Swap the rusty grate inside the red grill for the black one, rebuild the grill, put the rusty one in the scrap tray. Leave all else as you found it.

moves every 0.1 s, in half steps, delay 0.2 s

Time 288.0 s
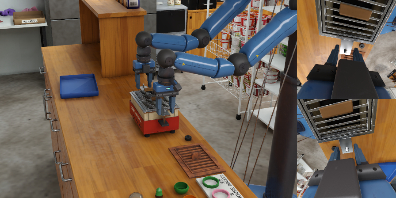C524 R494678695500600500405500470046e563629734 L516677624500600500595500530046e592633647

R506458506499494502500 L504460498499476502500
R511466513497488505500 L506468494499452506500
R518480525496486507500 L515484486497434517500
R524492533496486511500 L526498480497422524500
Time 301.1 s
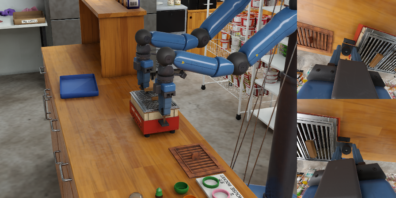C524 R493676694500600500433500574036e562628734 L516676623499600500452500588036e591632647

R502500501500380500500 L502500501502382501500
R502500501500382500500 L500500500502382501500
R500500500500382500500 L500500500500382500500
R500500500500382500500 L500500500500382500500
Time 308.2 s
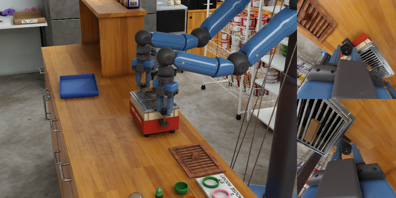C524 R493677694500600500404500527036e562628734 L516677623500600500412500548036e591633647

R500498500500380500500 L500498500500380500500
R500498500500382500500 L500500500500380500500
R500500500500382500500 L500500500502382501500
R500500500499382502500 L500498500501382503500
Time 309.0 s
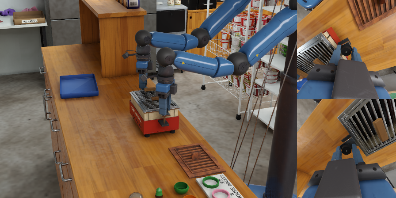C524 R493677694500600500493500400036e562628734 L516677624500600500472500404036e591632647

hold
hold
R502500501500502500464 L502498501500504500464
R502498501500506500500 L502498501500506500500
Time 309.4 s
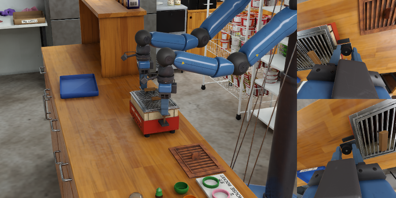C524 R493677694500600500514500401036e562628734 L516677623500600500492500400036e591632647

R502498501500516500500 L502498501500516500500
R500500500500534500500 L500500500500534500500
R500500500500568500500 L500500500500568500500
R500500500500600500500 L500500500500600500500
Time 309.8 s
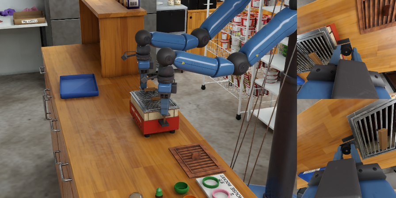C524 R493677694500600500505500400027e562628734 L516677623500600500482500402030e591633647

R500500500500614500500 L500500500500614500500
R500500500500618500500 L500500500500618500500
R500500500500620500500 L502500501500618500500
R500500500500620500500 L502500501500620500500
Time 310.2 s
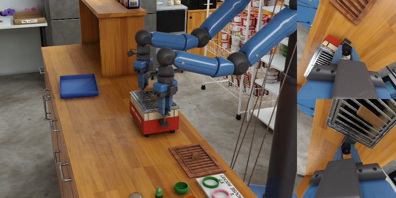C524 R493677694500600500436500423027e562628734 L516677623500600500420500439029e591632647

R500500500500618500500 L501500503500620500500
R500500500500618500500 L501500503500618500500
R500500500500618500500 L502500501500618500500
R500500500500618500500 L502500501500620500500
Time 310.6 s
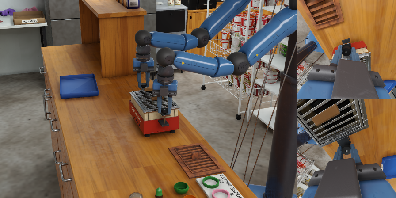C524 R493677694500600500401500514027e562628734 L516677623500600500406500535029e591632647

R500500500500620500500 L502500501500620500500
R500500500502620501500 L503500502500618500500
R500500500502618501500 L503500502500618500500
R500500500502618501500 L503500502500618500500
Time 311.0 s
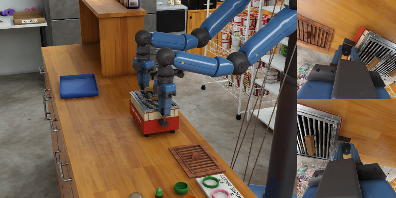C524 R493677694500600500440500580027e562628734 L516677623500600500459500591029e591632647

R500500500502618501500 L504500500500618500500
R500500500502618501500 L503500499500618500500
R500500500502620501500 L503500499500620500500
R500500500502620501500 L503500499500620500500
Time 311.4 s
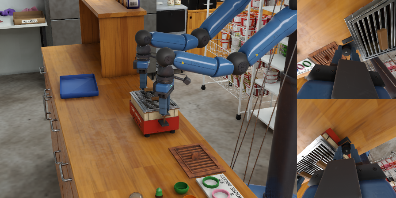C524 R493677694500600500524500597027e562629734 L516677624500600500545500589029e591632647

R500500500500618500500 L503500499500618500500
R500500500500618500500 L503500499500618500500
R500500500500618500500 L503500499500618500500
R500500500500618500500 L501500498500618500500
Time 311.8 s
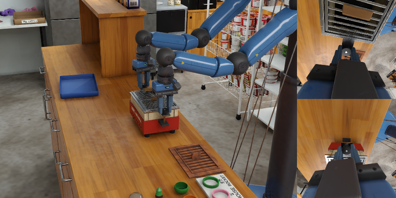C524 R493677694500600500595500531027e562629734 L516677624500600500600500509029e591632647

R500500500500620500500 L501500498500618500500
R500500500500612500500 L501500498500610500500
R500500500500570500500 L501500498500570500500
hold
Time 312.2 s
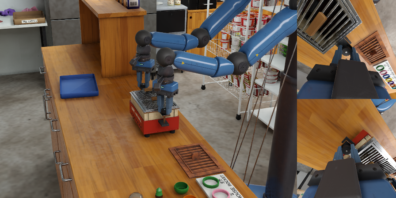C524 R493677694500600500589500455027e562628734 L516677624500600500578500437029e591632647

L501500498500504500500
hold
hold
R500500500500498500510 L500500500500498500510
R500500500500494500509 L500500500500494500507
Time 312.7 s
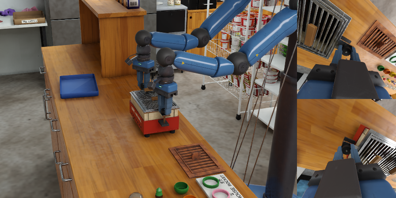C524 R493677694500600500579500438027e562628734 L516677624500600500563500422029e591632647

R500500500500484500500 L500500500500484500500
R500500500500468500500 L501500498500466500500
R502500501500432500500 L500500500499432502500
R502500501500398500500 L502498501499400502500
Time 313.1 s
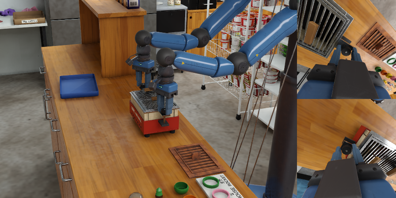C524 R493677694500600500584500446037e562628734 L516677624500600500570500428036e591632647

R502498501500384500500 L502498501500384500500
R500498500500382500500 L502500501500382500500
R500500500500382500500 L500500500500382500500
R501500498501382498500 L500500500502382501500
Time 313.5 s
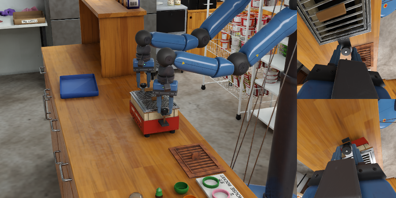C524 R493677694500600500598500518036e562629734 L516677623500600500600500495036e591633647

R500500500501382498500 L500498500502382501500
R500498500500382500500 L502500501500382500500
R502498501500382500500 L502498501500380500500
R502498501500382500500 L502498501500382500500
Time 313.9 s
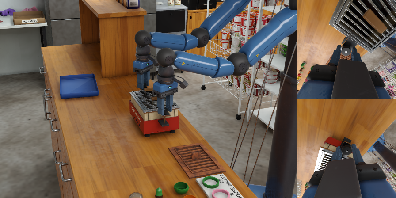C524 R493677694500600500548500588036e562628734 L516677623499600500566500575036e591633647

R502500501500382500500 L500500500500382500500
R500500500500380500500 L500500500500380500500
R500500500500382500500 L500500500502382501500
R500498500500382500500 L500498500502382501500
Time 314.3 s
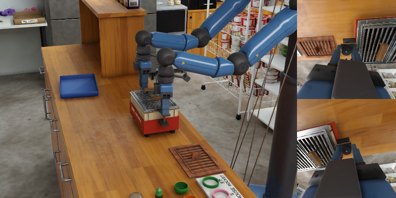C524 R493677694500600500462500592036e562628734 L516677624500600500483500598036e591633647

R502500501500382500500 L500498500500382500500
R502500501500382500500 L502498501500382500500
R500500500500382500500 L502500501500382500500
R500498500500382500500 L500500500500382500500
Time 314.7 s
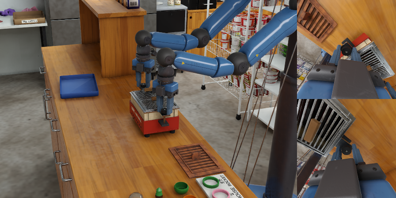C524 R493677694500600500404500528036e562629734 L516677623500600500412500548036e591632647

R500498500500380500500 L500500500500380500500
R500500500500380500500 L500500500500380500500
R500500500500382500500 L500498500500382500500
R502498501500382500500 L500498500499382502500
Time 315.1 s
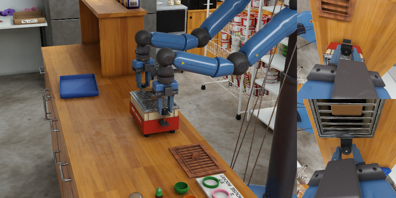C524 R493677694500600500419500442036e562628734 L516677624500600500408500461036e591632647

R502498501500382500500 L502500501499382502500
R503498499500390500500 L502500501500390500500
R501498498499432502500 L502498501500432500500
R500500500499476502500 L500498500500476500500
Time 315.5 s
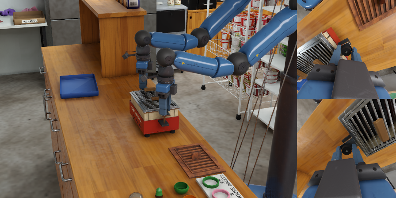C524 R493677694501600500493500400036e562628734 L516677624500600500471500404036e591633647

R500500500500496500500
R500500500
hold
R502500501500500500464 L502500501500500500464
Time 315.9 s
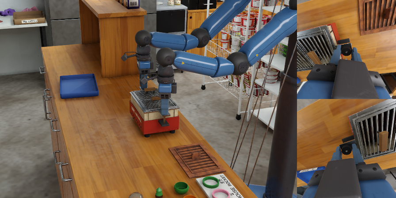C524 R493677694500600500514500401036e562628734 L516677624500600500492500400036e591632647

R502498501500502500500 L502500501500502500500
R502498501500506500500 L500498500500506500500
R500500500500516500500 L500498500500516500500
R500500500500532500500 L500498500500532500500
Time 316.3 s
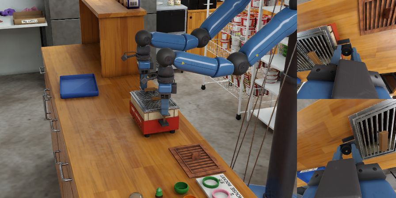C524 R493677694500600500513500401028e562628734 L516677623500600500490500400029e591632647

R500500500500568500500 L500498500500568500500
R500500500500602500500 L502498501500602500500
R500500500500616500500 L502498501500616500500
R500500500500618500500 L501498503500618500500
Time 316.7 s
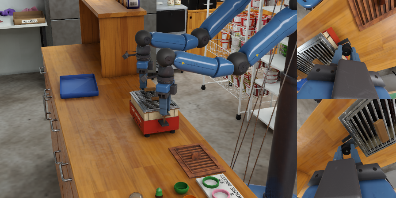C524 R493677694500600500474500403027e562628734 L516677623500600500454500411029e591632647

R500500500500618500500 L501498503500618500500
R500500500500618500500 L501498503500618500500
R500500500500618500500 L501498503500618500500
R500500500500618500500 L503498502500620500500
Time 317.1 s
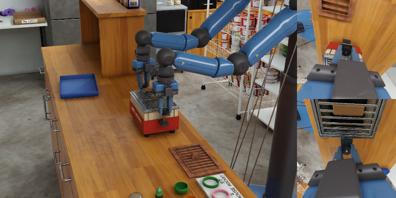C524 R493677694500600500409500459027e562628734 L516677623500600500402500480029e591633647

R500500500500618500500 L503498502500620500500
R500500500500620500500 L503498502500618500500
R500500500500620500500 L503498502500618500500
R500500500500618500500 L503498502498620499500
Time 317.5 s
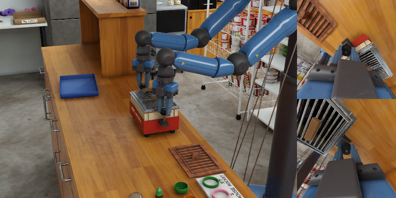C524 R493677694500600500411500545027e562628734 L516677623499600500423500564029e591633647

R500500500500618500500 L503498502498620499500
R500500500500618500500 L503498502498618499500
R500500500500620500500 L504498500498618499500
R500500500500620500500 L504498500498618499500
